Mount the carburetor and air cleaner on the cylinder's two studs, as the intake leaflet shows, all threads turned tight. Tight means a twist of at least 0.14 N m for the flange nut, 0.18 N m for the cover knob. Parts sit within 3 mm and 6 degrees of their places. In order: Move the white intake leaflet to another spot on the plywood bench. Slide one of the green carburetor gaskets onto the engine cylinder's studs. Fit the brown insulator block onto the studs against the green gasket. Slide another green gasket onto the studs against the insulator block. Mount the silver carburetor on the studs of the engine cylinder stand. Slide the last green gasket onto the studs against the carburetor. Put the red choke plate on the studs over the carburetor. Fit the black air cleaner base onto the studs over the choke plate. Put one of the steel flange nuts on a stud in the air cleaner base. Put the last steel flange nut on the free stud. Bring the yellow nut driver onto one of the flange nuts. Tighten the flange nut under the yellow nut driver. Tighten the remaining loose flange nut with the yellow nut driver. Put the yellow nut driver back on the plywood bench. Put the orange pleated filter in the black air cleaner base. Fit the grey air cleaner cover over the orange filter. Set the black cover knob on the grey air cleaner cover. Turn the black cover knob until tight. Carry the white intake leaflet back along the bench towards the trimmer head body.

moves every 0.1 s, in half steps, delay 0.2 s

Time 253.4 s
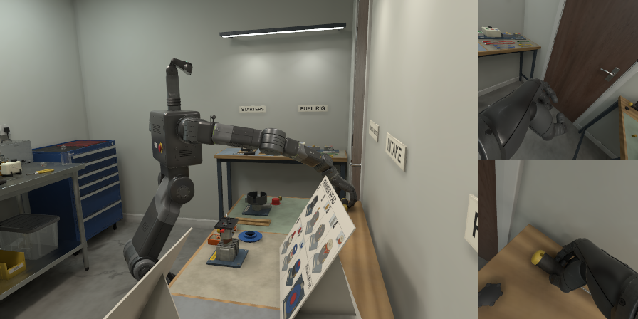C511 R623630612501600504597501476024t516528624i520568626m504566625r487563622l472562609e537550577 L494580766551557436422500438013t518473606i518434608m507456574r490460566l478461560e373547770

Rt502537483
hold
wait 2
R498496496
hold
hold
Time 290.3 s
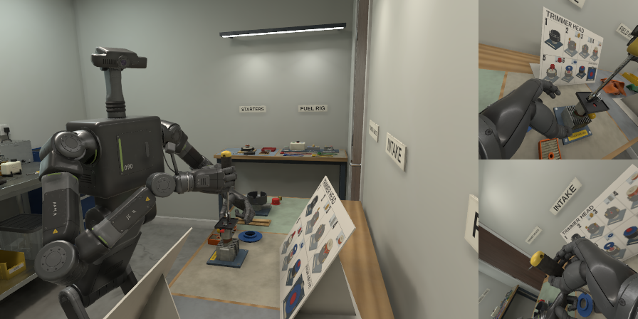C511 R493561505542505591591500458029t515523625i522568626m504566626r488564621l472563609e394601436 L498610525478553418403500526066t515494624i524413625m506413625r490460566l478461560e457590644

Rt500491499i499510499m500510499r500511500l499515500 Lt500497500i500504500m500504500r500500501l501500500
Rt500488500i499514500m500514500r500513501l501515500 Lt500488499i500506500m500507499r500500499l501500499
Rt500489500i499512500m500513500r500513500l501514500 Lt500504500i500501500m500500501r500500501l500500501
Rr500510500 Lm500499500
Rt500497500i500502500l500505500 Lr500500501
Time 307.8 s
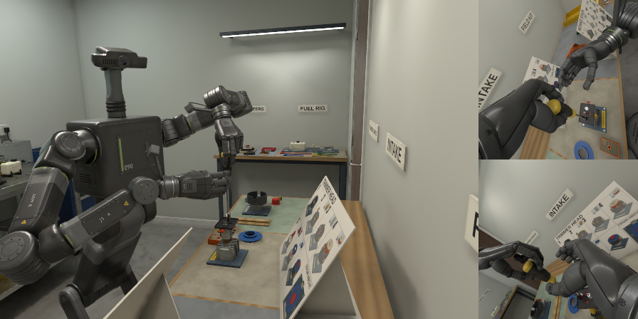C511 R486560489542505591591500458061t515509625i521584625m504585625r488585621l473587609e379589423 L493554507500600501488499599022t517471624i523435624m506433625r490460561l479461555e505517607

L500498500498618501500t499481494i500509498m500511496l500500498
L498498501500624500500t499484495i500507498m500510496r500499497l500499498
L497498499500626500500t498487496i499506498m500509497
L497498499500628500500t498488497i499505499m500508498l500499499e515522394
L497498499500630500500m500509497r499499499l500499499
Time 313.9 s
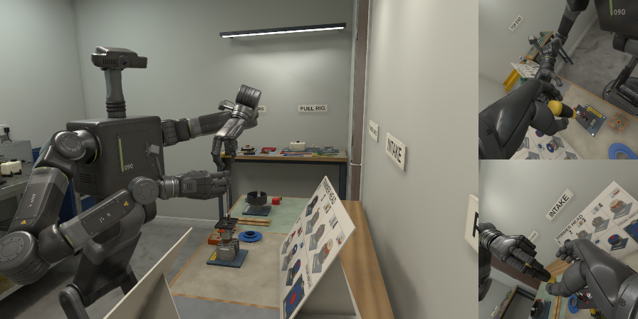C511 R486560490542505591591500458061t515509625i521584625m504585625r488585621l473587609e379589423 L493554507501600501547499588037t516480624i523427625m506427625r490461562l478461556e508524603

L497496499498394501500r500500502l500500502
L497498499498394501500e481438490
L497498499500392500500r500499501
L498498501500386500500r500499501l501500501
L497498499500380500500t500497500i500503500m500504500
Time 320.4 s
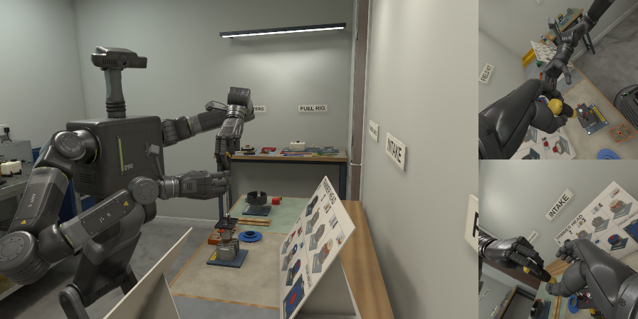C511 R486560489542505591591500458061t515509625i521584625m504585625r488585621l473587609e379589423 L493554507500600501549499587025t515474624i524432625m506434625r490459558l479460552e509524600

L497498499500630500500t501479494i498511497m500510496e505510385
L496498502500610500500t501486497i499507499m500507498r500499500
L496496502500568500500t500498500i500501500m500501500r501500500
Lt500501500i500499500m500499500l500501501
L499498503501500497500t500502500i500498500m500498500r500501500
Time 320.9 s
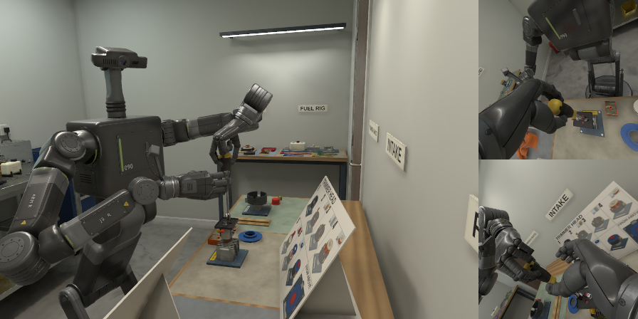C511 R486560489542505591591500458061t515509625i521584625m504585625r488585621l473587609e379589423 L493554507499600500600501510026t515474624i524432625m506434625r490458557l478459551e510528577

L500498504501476497500t500502500i500498500m500498500
L499498503500436500500t500502500i500497500m500497500e502492558
L499498503500398500500t500504500i500496500m500496500
L500498504500378500500t500503500i500498500m500496500r500500502l501500501
L498498505499372498500i499499500l501501502e485478611
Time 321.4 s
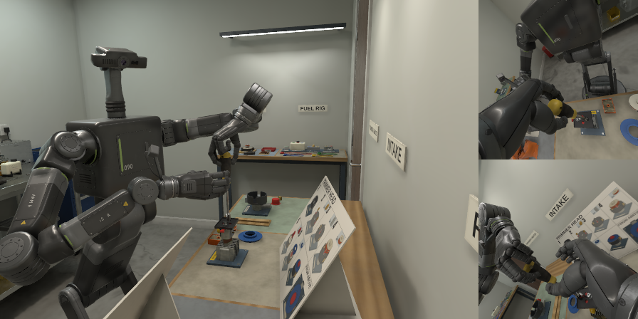C511 R486560489542505591591500458061t515509625i521584625m504585625r488585621l473587609e379589423 L493554507500600501593500538034t515478624i525428626m506430626r490459557l478460552e510526586

L497498504497374499500r500501506l501501505
L496498500497378499500r500501504e472448582
L497498499498386501500l500501503
L497496499498390501500r500500502l500500502e471434534
L497498499498394501500l500500502
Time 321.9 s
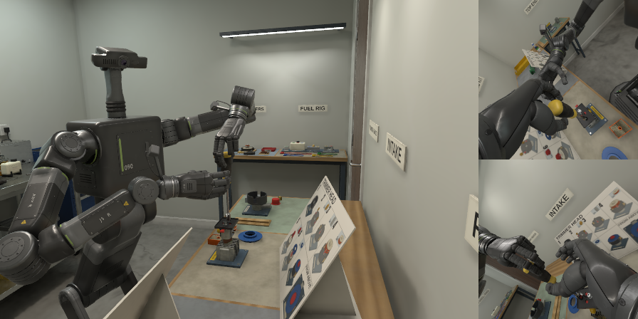C511 R486560490542505591591500458061t515509625i521584625m504585625r488585621l473587609e379589423 L493554507500600501519499598037t515480624i524427626m506427626r491460562l479461557e506518606

L497498499499394498500r500500502
L497498499500392500500r500500502l500500502
L498496501500386500500e478424439
L498496501500380500500t500495500i500505500m500505500r499500502
L499498498499376498500i500506500m500506500e467420395
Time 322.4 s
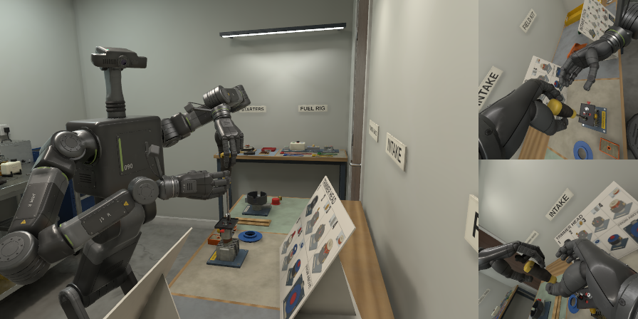C511 R486560489542505591591500458061t515509625i521584625m504585625r488585621l473587609e379589423 L493554507500600500444499583037t515480624i524427626m506427626r491460565l479461559e501503602

L499498498499392498500t500495500i500506500m500506500
L498498501500434500500t500496500i500504500m500501500
L499498503501492502500t501489498i499506499m500506498r500499499l501500499
L500500504501556502500t503475492i498512496m499512495r500500497l501500497
L500500504500600500500t504467487i498516494m499517492e527552590
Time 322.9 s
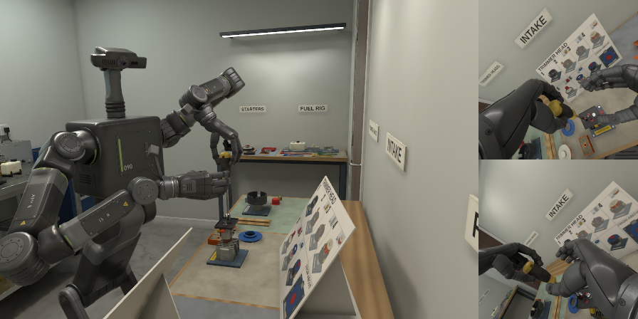C511 R485560489542505591591500458061t515509625i521584625m504585625r488585621l473587609e380589423 L493554507500600500402500520029t514476625i524433626m506431626r490460566l478461560e496491586

L499498507500618500500t503472490i498514495m500514494r500500497
L499498503500618500500i498515496m500515495r500500497l501500497
L498498501500614500500
L499498498498610501500t502477492i498513496m500513495r500500497
L500498500498608501500t501480494i498512497m500511496r500499497l500500498
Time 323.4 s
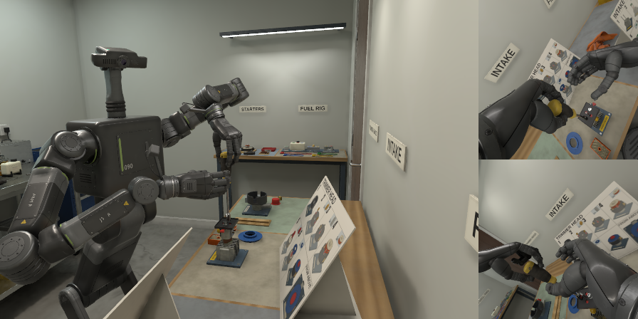C511 R486560490542505591591500458061t515509625i521584625m504585625r488585621l473587609e379589423 L493554507500600501445499584025t515473624i524433625m506433625r490460562l479461556e502506605

L500498500498606501500t501484496i499509498m500509497l500500498
L500498500498608501500t501486497i499508498m500508498r500499497l500500498
L498498501500614500500t500487497i499507498m500507498l500499498
L498498501500620500500t500488497i499506498m500506498r500499498
L497498499500626500500t500489498e522532411
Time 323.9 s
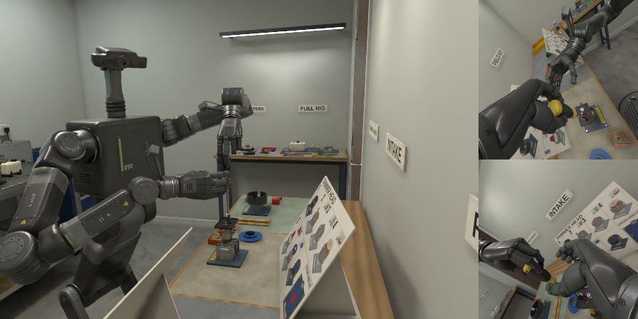C511 R486560489542505591591500458061t515509625i521584625m504585625r488585621l473587609e379589423 L493554507500600501538499592026t515475624i524434626m506433626r490459558l479461553e507521604

L497498499498628501500t500488497r500499499l500499499
L497498499500628500500t500485496i499507498m500507497r500498499
L497498499500614500500t501483496i499508498m500508497l500499499e500506395
L496498500500574500500t501482496i498509498m500509497
Lt501481494i498510497m500510496l500499500
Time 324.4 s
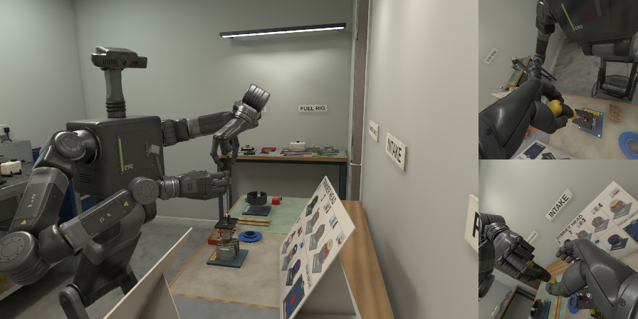C511 R486560489542505591591500458061t515509625i521584625m504585625r488585621l473587609e379589423 L493554507500600500596500526026t515475624i524434625m506433626r490458556l478459551e510527580

Lt500485496i498508498m500508497
Lt500488497i499507498m500506497
L500498504499500498500r499500500
Lm500507497
Lt500492498i499504499m500505499
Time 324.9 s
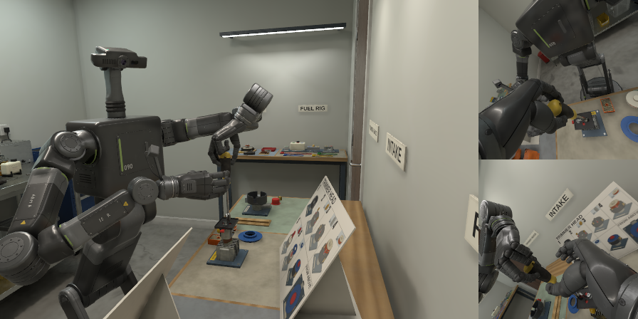C511 R486560489542505591591500458061t515509625i521584625m504585625r488585621l473587609e379589423 L493554507500600500600500504026t515475624i524434626m506433625r490457556l478458551e510526577

Lt500498500i500501500m500501500r501500500
L498496501500498500500t500501500i500499500m500499500r501500500
L499498503500494500500t500501500i500498500m500498500
L499498503500480500500t500501500i500498500m500498500
L499498503500442500500t500502500i500497500m500497500
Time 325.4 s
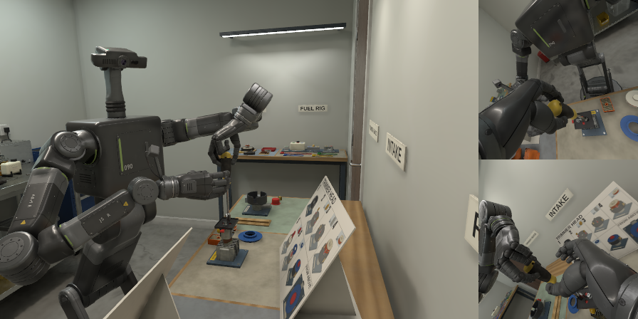C511 R486560489542505591591500458061t515509625i521584625m504585625r488585621l473587609e379589423 L493554507500600500600500505030t515477624i524432626m506431626r491457556l478458551e510526577

L499498503500402500500t500504500i500495500m500495500r500501502l500501501e500494591
L499498503500378500500t500503500m500496500r500502504l501502505
L498498505500374500500l500501503e484472609
L497496504498378501500r499501506l501502506
L496496502497380499500e472452582
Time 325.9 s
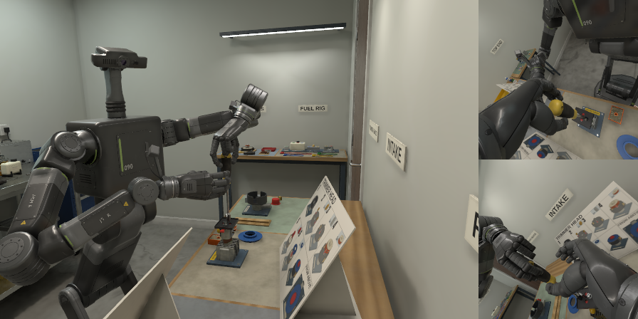C511 R486560489542505591591500458061t515509625i521584625m504585625r488585621l473587609e379589423 L493554507500600501571499570038t515480624i524427626m506426626r491459559l478460554e509524596

L496498500497386499500r500501504e469442560
L496498500497392499500r500500502l500500502
L497496499498394501500r500500502
L497498499498396501500e475432488
L499498498500410500500
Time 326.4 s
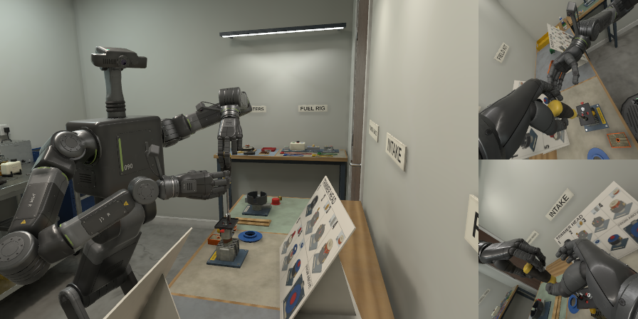C511 R486560489542505591591500458061t515509625i521584625m504585625r488585621l473587609e379589423 L493554507500600500487500599039t515480624i524427626m506426626r490460565l478461559e503511609

L500496500500442500500
L500496500500476500500
hold
hold
hold
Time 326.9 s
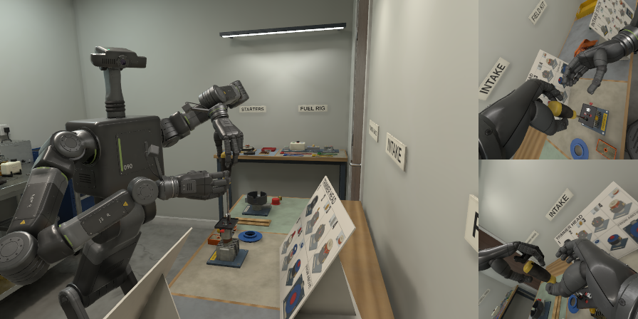C511 R486560489542505591591500458061t515509625i521584625m504585625r488585621l473587609e379589423 L493554507500600500448500585039t515480624i524427626m506426626r490460566l478461559e500503605

hold
L496498502
hold
L496498502
hold
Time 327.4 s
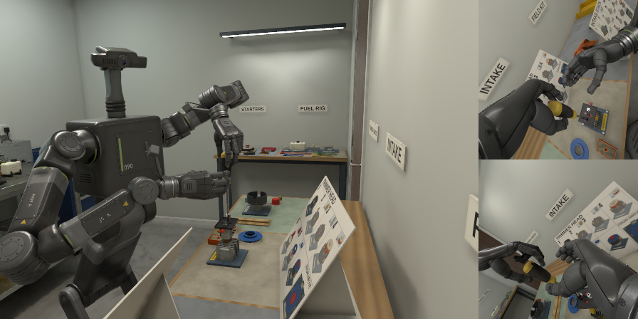C511 R486560489542505591591500458061t515509625i521584625m504585625r488585621l473587609e379589423 L493554507500600500448500585039t515480624i524427626m506426626r490460566l478461559e500503605

hold
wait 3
Lt500498500i500503500m500503500
Lt500492500i500506500m500506500
Lt500489500i500506500
Lt500495500i500507500m500506500
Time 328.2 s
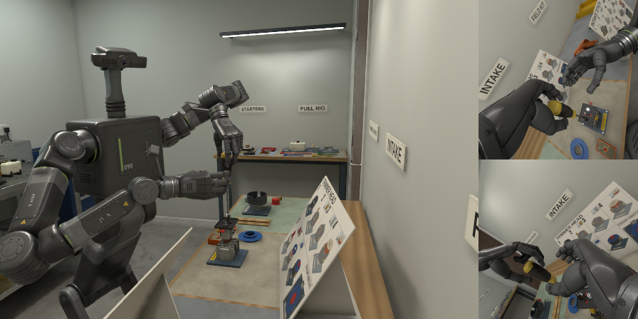C511 R486560489542505591591500458061t515509625i521584625m504585625r488585621l473587609e379589423 L493554507500600500448500585036t515479624i524428626m506428626r490460566l478461559e500503605

Lt501497499i499503499m500504498
Lt502483494i498509497m500512495r500500498l501500498
L498500501t504468488i498514495m500517493r500500497
Lt504462484i498517494m500519492l501500497
L498498501500502500500t502469488i498514495m500516493r500500497
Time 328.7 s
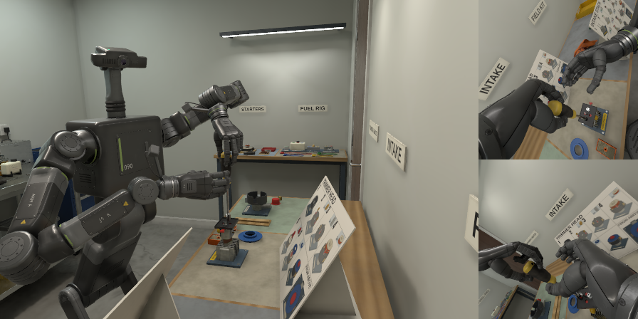C511 R486560489542505591591500458061t515509625i521584625m504585625r488585621l473587609e379589423 L493554507500600500448500585025t516474624i523435625m506432625r490460565l479461558e500503605

L498498501500526500500t501475491i498512496m499515494r500500497l501499497
L498498501500558500500
L499498503500582500500r500500497l500500498
L501498502500590500500t501473490l500500498
L501498502498592501500t501470489i498514496m500516494r500499497l500500498
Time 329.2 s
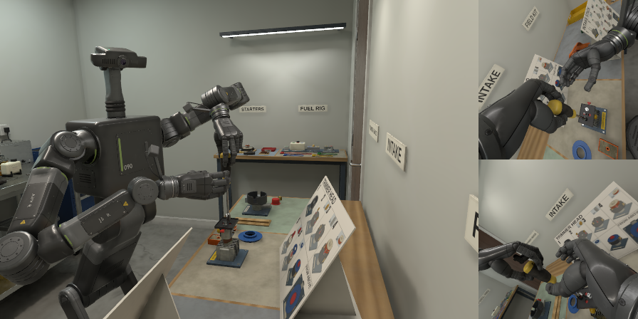C511 R485560489542505591591500458061t515509625i521584625m504585625r488585621l473587609e379589423 L493554507500600501469500595023t516472624i524435625m505432625r490460560l479460555e502509608

L500498500498592501500t501467487i497515495m500518493l500499498e520544478
L498498501500592500500t502466485i497516494m500519492
L497498499499592498500t501467486r500499499l500499499
L497498499500594500500t501468487i498516495m500518493l500499499
L497498499500594500500t500474490i498512496m500515494r499499499e518524429
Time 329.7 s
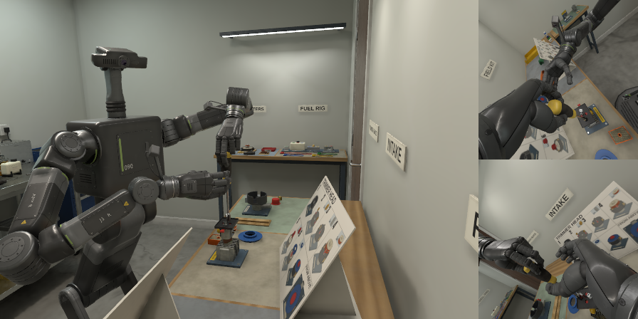C511 R486560489542505591591500458061t515509625i521584625m504585625r488585621l473587609e379589423 L493554507500600500540500591023t516472624i524435625m505432625r490459557l479459552e507520603

L498498501500592500500t500477492i499510497m500514495r499499499l500499499
L498498501499590498500t500478493
L496498502500590500500t500477492r500499499e504508420
L496498502500590500500t500475491i498512496m500515494
L498498501500566500500t501472489i498513496m500516493
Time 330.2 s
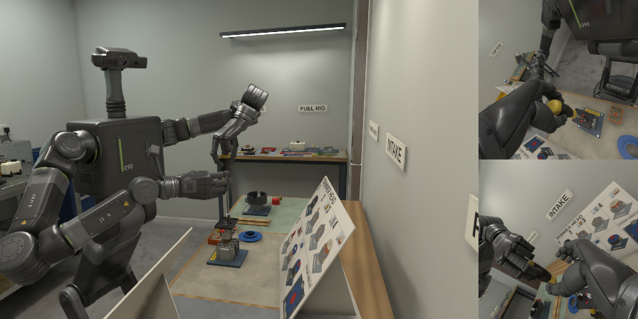C511 R486560489542505591591500458061t515509625i521584625m504585625r488585621l473587609e379589423 L493554507500600500592500540024t515472624i524435625m505432626r490458556l478458551e510524585

L497498499500534500500t501470488i497514495m500517492
Lt501471489m500517493
Lt500479493i498510497m500513495
hold
hold
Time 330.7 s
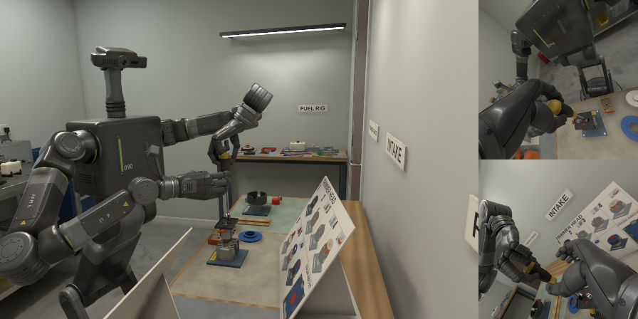C511 R486560489542505591591500458061t515509625i521584625m504585625r488585621l473587609e379589423 L493554507500600500600500504023t515472624i524435625m505432626r490457556l478458551e510525577

Lt500481494i499508498m500511496
L499498503500498500500t500492498i499503499m500505498
L499498503500494500500t500501500i500499500m500499500
L499498503500486500500t500501500
L499498503499450498500t500501500i500498500m500498500e502494545
L497498504499410498500t500502500i500498500m500498500
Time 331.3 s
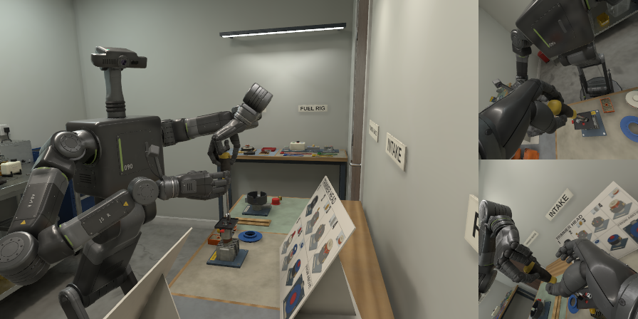C511 R486560489542505591591500458061t515509625i521584625m504585625r488585621l473587609e379589423 L493554507500600500600500506027t515474624i524434625m505431626r490457556l478458551e510525578

L498498505500382500500t500505500i500495500m500496500e494484613
L498498505498374501500t501506500i500494500m500496500r500501502l500501501
L499496503498374501500t501504500m501498499r500502506l501502505
L497498499497378499500r500501504l501503505e471454584
L497496499497384499500r500501507l501502506e465436565
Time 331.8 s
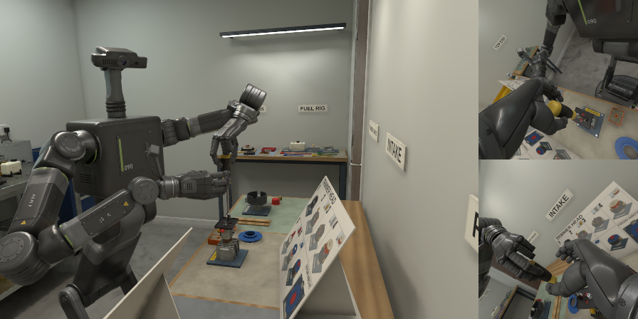C511 R486560489542505591591500458061t515509625i521584625m504585625r488585621l473587609e379589423 L493554507500600501567499574037t515479624i524428625m505426626r490458557l478458551e508521600

L496498500497390499500l500500503
L496496500498394501500t500499500r500501505l500500503
L496498500498398501500r500500502e470430496
L497496499500406500500
L500498500500434500500r500500501l501500501
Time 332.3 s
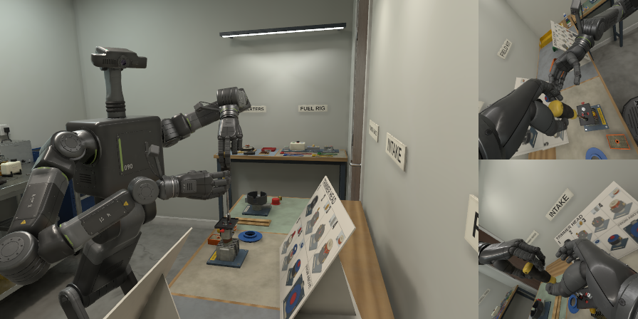C511 R486560489542505591591500458061t515509625i521584625m504585625r488585621l473587609e379589423 L493554507500600500483500598038t515480624i524427625m506426625r490460565l478461558e501506608

hold
hold
hold
hold
hold
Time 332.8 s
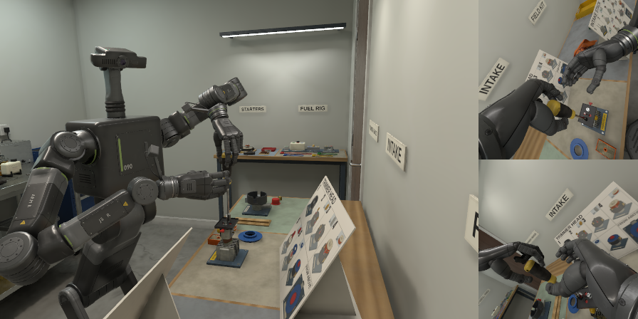C511 R486560489542505591591500458061t515509625i521584625m504585625r488585621l473587609e379589423 L493554507500600500448500586038t515479624i524427625m506426625r490460566l479461559e499500605

Lt500496500i500505500m500505500
Lt500490500i500510500m500510500
Lt500496500i499502500m500502500r500500499
L498498501t501485496i499507498m500506498r500500497l500500498
Lt503471490i498512496m499511495
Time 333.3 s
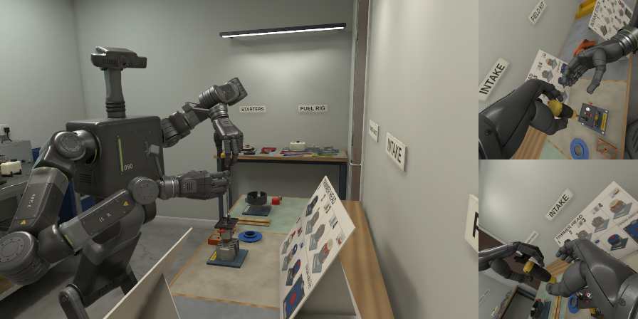C511 R486560489542505591591500458061t515509625i521584625m504585625r488585621l473587609e379589423 L493554507500600500448500586028t515475624i524432626m506432625r490460566l479461559e499500605

Lt504465485i498518494m499517493r500500497l500500497
L498498501500516500500t503467486r500500497
L498498501500548500500t502474490i497516495m500516494r500500497l501499498
L499498503500576500500t501478492i498514496m500514495r500500497l501499498
L499498503500590500500r500500497l501499498e520554516
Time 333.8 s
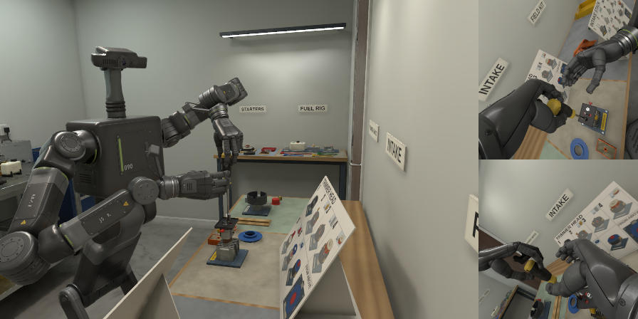C511 R486560489542505591591500458061t515509625i521584625m504585625r488585621l473587609e379589423 L493554507500600500454500589023t516470623i524433625m506431625r490460562l479461556e500502607

L501498502498592501500t502475491i498514496m500514495l500500498
L500498500498592501500t502476492i497512497r500499497l500500498
L500498500500592500500t502475491i497513496l500500498
L497498499499592498500t501476492m500513495e525542454
L497498499499592498500t501474491m500514495r499499499l500499499
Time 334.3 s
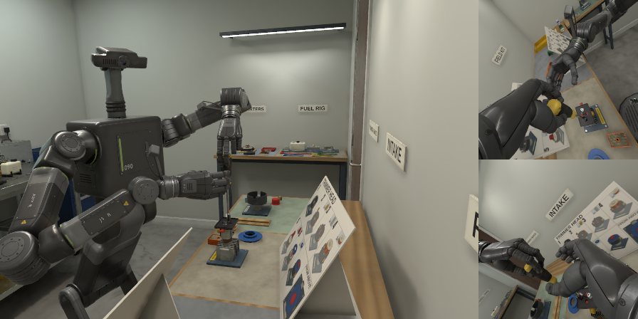C511 R486560489542505591591500458061t515509625i521584625m504585625r488585621l473587609e379589423 L493554507500600501530500596024t516472624i524433625m506432625r490459558l479460553e505515606

L497498499500592500500t501476491i498513496m500513495r499499499l500499499e519524435
L498498501500592500500t501472490i498514496m500514495
L498498501500594500500t501469487i498516495m500516493r500499499l500499499
L496498500500592500500t501465485i498518494m499518493e507512417
L496498500500592500500r500499499
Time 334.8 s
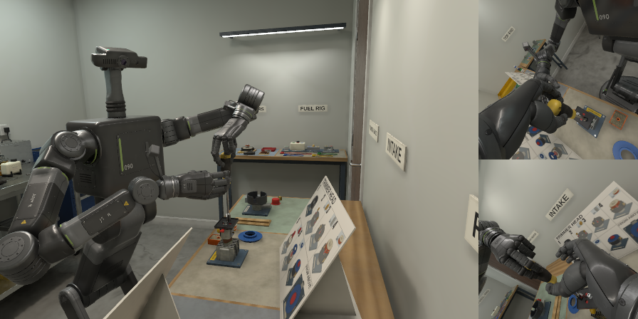C511 R486560489542505591591500458061t515509625i521584625m504585625r488585621l473587609e379589423 L493554507500600500582500557024t517472624i524433625m506432625r490458557l478459551e509522591

L496498500500574500500t499466485m500518492
L496498502500544500500i497518494
L496498502501516497500
L497498504501504497500
Lt495466485m500517492
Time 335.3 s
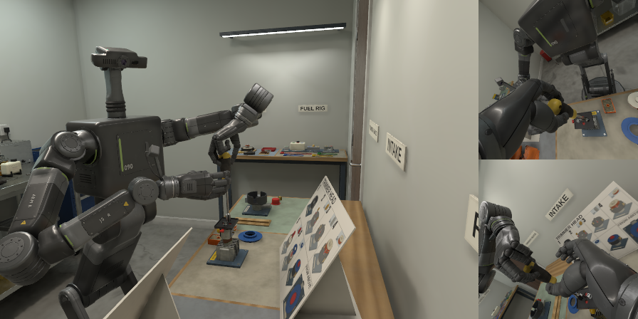C511 R486560489542505591591500458061t515509625i521584625m504585625r488585621l473587609e379589423 L493554507499600500600501505023t520471624i524433625m505433625r490457556l478458551e510524578

Lt497474491i498514496m500513495
Lt498491498i499505499m500505499
Lt500501500i500499500m501500500
Lt500501500i500499500m501498500
Lt500501500i500498500m500498500
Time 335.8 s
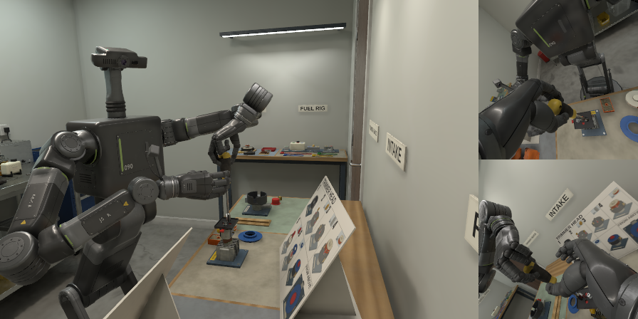C511 R486560489542505591591500458061t515509625i521584625m504585625r488585621l473587609e379589423 L493554507500600500600500505025t521472624i524433625m505433625r490457556l478458551e510523578

Lt499501500i500498500m500497500
Lt498506500i500495500m500494500r500501501l500501501
Lt495507500i500494500m501494500r500501502
Lt495505500i499497500m501496500r500502506l501502505
Li499500500m501500500r500501505l501501504
